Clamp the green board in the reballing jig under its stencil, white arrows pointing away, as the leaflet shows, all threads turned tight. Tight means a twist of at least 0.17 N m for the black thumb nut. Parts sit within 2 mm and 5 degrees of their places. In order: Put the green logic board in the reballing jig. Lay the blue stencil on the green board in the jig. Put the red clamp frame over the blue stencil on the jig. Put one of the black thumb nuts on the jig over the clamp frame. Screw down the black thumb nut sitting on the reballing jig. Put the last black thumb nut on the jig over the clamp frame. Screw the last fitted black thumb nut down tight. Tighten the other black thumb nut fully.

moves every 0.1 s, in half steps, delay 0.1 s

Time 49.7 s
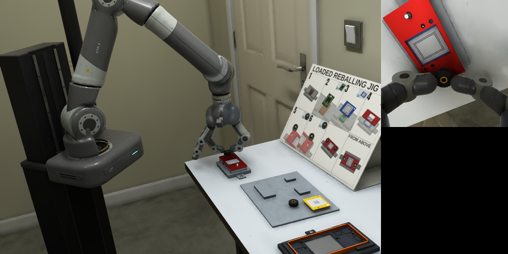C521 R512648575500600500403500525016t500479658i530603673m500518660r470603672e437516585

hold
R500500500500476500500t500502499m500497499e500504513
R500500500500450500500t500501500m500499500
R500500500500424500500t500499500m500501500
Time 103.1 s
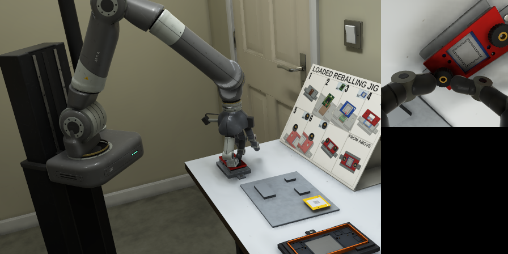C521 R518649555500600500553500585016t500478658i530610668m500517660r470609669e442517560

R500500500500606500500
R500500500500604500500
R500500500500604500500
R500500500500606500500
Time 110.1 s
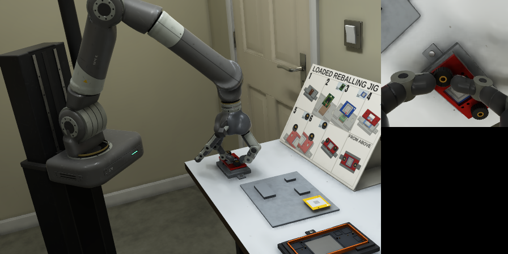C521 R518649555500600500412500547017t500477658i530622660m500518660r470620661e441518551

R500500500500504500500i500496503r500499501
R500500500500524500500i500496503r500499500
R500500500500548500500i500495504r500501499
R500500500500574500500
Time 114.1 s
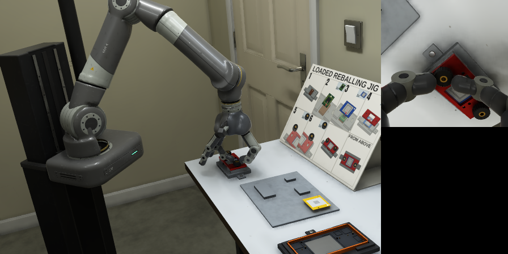C521 R518649555500600500413500549017t500478658i530608670m500518660r470611668e447523594

R499500498500424500500t500498500m500502500
R499500498500404500500t500497500m500503500
R499500498500398500500i500502499m500504500r500502499
R500500500500396500500i500509494r500508494
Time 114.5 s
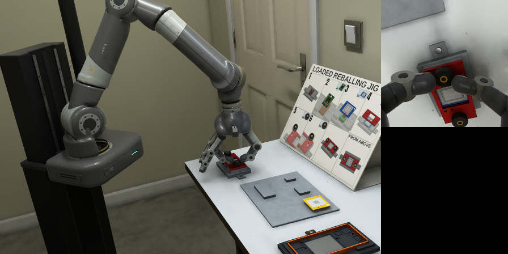C521 R518649555500600500400500497019t500477659i530608670m500519660r470611668e446521588

R502500499500394500500i500512491r500510492
R502498499500396500500t500500499r500509492
R499500498500396500500r500509492
R500500500500396500500i500505496r500509492
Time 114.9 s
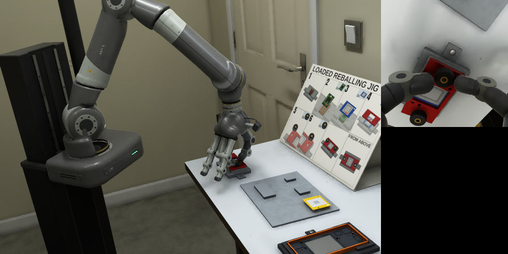C521 R518649555500600500433500426023t500475658i530617663m500522660r470617664e445519580

R502500499500396500500
R502500499500396500500r500505496
R500500500500396500500i500505496r500504496
R500498500501396502500r500502498
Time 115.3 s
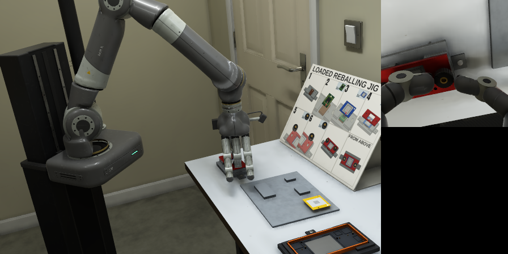C521 R518650555500600500507500400023t500475658i530621660m500522660r470623659e444518574

R500498500501396502500
R501500502502396499500
R500500500502394499500
R500500500500398500500
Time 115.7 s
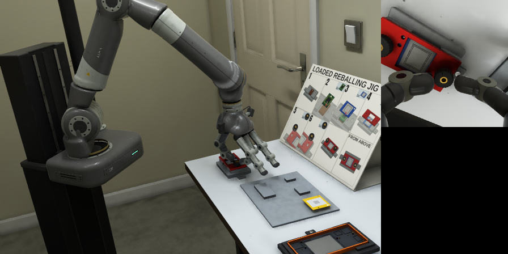C521 R518649555500600500577500436023t500475658i530624657m500522660r470625657e443517569

R500500500500418500500
R500500500500442500500
R500500500500470500500
hold
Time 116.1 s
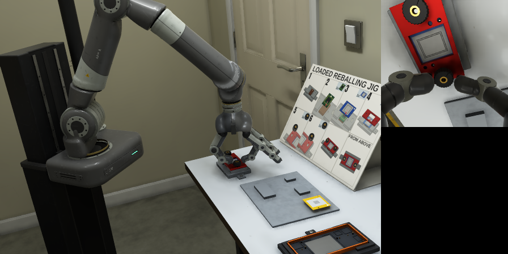C521 R518649555500600500600500495023t500475658i530624657m500522660r470625657e443517565

hold
Rt500504500m500496500
Rt500505500m500495500
hold
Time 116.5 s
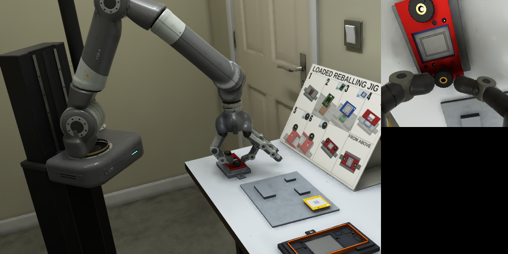C521 R518649555500600500600500498021t500477658i530624657m500520660r470625657e443517565

Rt500499500m500495500
Rt500502499m500495498r500499501
Rt500509495i500496503m500484491r500494505
Rt500517491i500493506m500476484r500493506
Rt500519489i500493506m500472481r500493506
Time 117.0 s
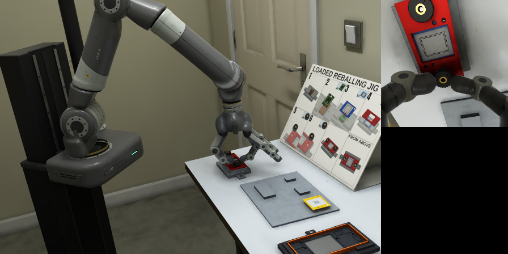C521 R518649555500600500600500498016t500478658i530622659m500517660r470622659e443517565

Rt500520488i500492506m500470480r500492506
Ri500492506r500492506
Ri500492506r500492506
Ri500492505r500492505
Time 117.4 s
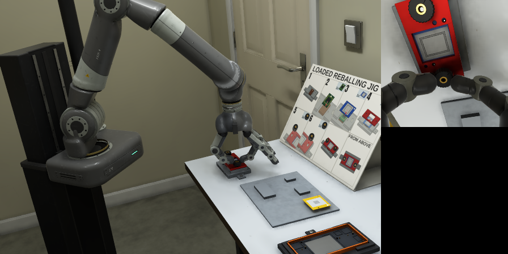C521 R518649555500600500600500498016t500478658i530613666m500518660r470613666e443517565

R500500500500504500500i500492505r500492505
R500502500500522500500i500493504r500493504
R500502500500546500500i500493504r500493504
R499502498500574500500
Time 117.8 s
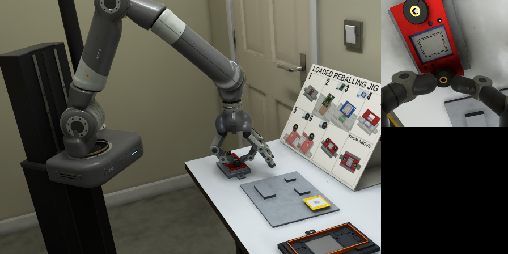C521 R518649555500600500599500486016t500478658i530604672m500518661r470604672e443517566

R499502498500596500500i500495503r500495503e502502526
R499502498500604500500
R497502499500606500500
R497502499500608500500
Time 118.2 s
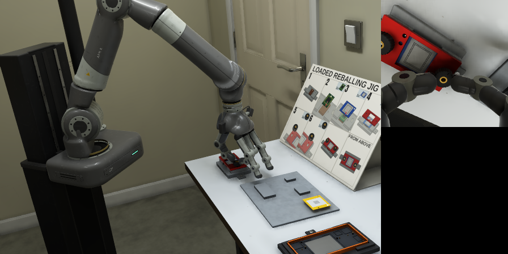C521 R518649555500600500566500425016t500479658i530599675m500518661r470599675e444517570

R498502501500608500500
R498502501500606500500
R498500501498608501500
R496500502498608501500
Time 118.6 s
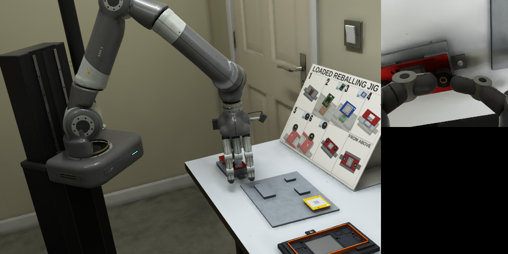C521 R518649554500600501490501400015t500479658i530599675m500517660r470599675e444518575

R496502502500606500500
R498502501500606500500
R499502503500604500500
R499500503500586500500
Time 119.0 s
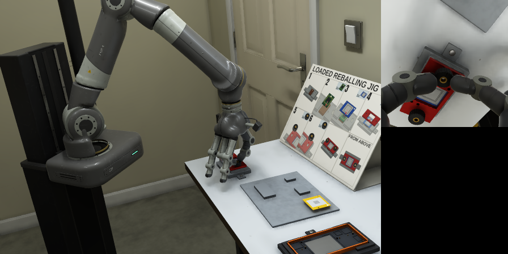C521 R518649554500600500421500438015t500479658i530599675m500517660r470598675e445519580

R499500503500562500500
R499502503498534501500
hold
hold
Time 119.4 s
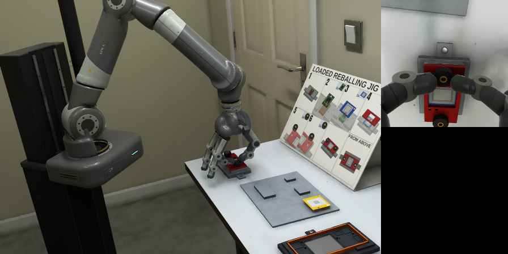C521 R518649555500600500404500471016t500479659i530599675m500517661r470598675e445520584

R500502500500524500500
R500502500500546500500
R500502500500552500500
R500502500500550500500
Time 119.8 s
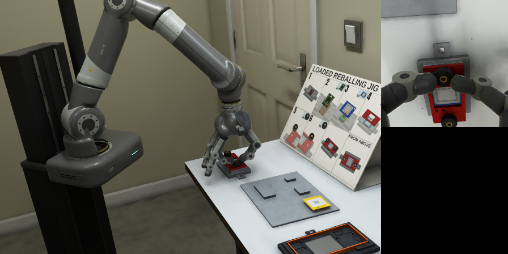C521 R518649555500600500401500487016t500479659i530599675m500517661r470598675e445520586

R501502502500532500500
hold
hold
R500502500500524500500
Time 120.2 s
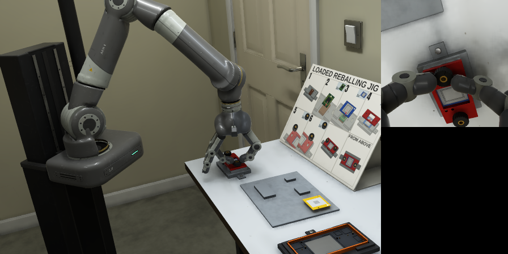C521 R518649555500600500400500509016t500478659i530599675m500518661r470598675e446521588

R500502500500546500500
R501502502501554502500
R501502502501550502500
R500502500500530500500
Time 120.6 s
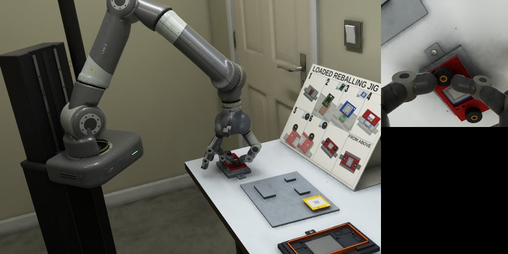C521 R518649555500600500408500539016t500478659i530599675m500518661r470598675e447522591

hold
R499502498500502500500
hold
Rt500515490m500476485
Rt500505497m500491496
Rt500499500m500501500
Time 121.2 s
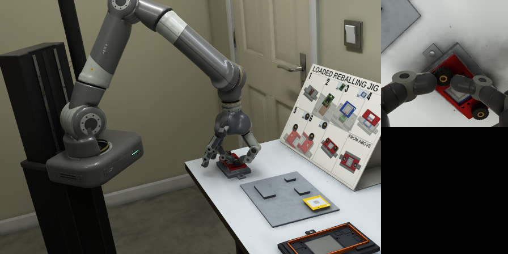C521 R518649555500600500412500547016t500478659i530599675m500517661r470598675e447523593

Rt500498500m500502500
Rt500496500m500504500
Rt500495500m500505500
Rt500496500i500513492m500505500r500513492
Rt500499499i500519488r500519488
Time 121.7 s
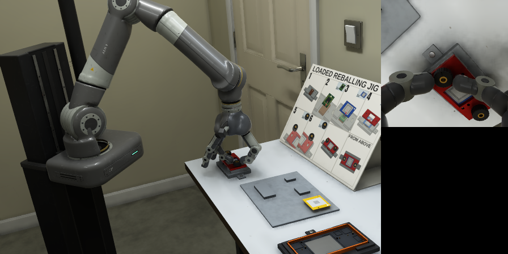C521 R518649555500600500412500547023t500475659i530599675m500521661r470599675e447523593

Ri500519487m500502499r500519487
Ri500512491m500500499r500513490
Ri500506495r500509492
Ri500509492r500507494
